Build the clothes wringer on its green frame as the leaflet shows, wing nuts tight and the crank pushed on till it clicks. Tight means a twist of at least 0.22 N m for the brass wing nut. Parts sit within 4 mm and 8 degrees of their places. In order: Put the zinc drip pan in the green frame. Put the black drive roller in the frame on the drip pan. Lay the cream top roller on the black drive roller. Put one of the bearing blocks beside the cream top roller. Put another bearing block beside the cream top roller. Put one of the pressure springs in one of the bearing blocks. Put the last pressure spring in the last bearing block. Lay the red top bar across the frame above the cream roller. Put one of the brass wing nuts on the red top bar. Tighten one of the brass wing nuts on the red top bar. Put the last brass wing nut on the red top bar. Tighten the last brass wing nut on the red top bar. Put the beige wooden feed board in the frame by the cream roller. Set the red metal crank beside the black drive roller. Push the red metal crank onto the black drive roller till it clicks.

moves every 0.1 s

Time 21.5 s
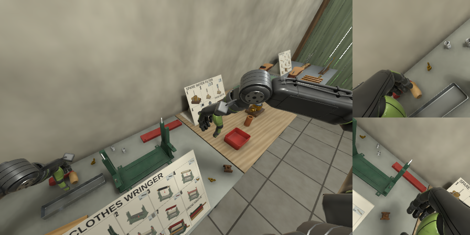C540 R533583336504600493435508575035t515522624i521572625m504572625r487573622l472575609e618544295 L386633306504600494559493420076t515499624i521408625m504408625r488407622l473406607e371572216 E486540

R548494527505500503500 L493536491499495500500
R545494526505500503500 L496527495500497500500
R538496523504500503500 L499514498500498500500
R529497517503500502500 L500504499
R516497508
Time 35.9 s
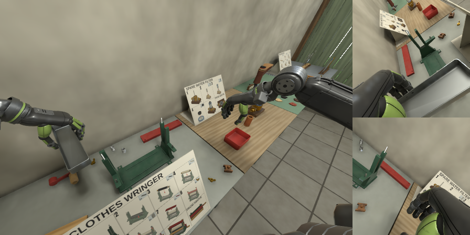C540 R555581351499600501435498576035t515522624i521572625m504572625r487573622l472575609e626550282 L406583319492599493437490423050t515485624i520420625m504420625r487420621l472424609e373560240 E486540

L520483516501480500500
L521484516501481500500
L522485516501481499500
L522487516501481499500
L522488516500481500500
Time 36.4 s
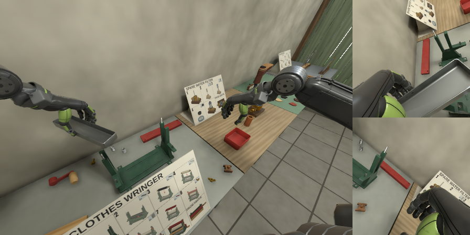C540 R555581351499600501435498576035t515522624i521572625m504572625r487573622l472575609e626550282 L418575329496600492468491406050t515485624i520420625m504420625r487420621l472424609e377557251 E486540

L524489516500480500500
L525490516501480500500
L527493515501481500500e518490526
L528496513501481499500
L529499511501481499500l501500500
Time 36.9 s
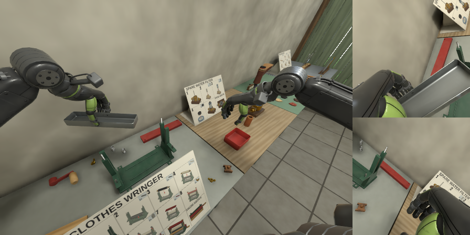C540 R555582350499600501435498576035t515522624i521572625m504572625r487573622l472575609e626550281 L431572338499600491503491400050t515485624i520420625m504420625r487420621l472424609e385552265 E486540

L529504510501481500500
L529508508501481500500
L529513505500482499500
L527519501500482499500
L523525499501482499500
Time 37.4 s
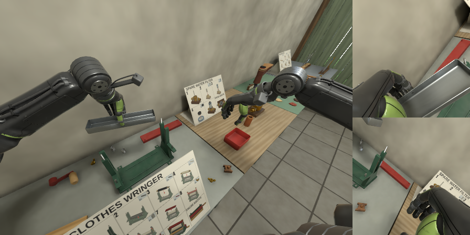C540 R555582350499600501435498576035t515522624i521572625m504572625r487573622l472575609e625550281 L447579343503600492537491408050t514485624i520420625m504420625r487420621l473423609e397553278 E486540

L519532497501482500500e518512513
L515537497500482500500e516506511
L509535497500485499500e511507507
L504529498501488499500e507511504
L501516498
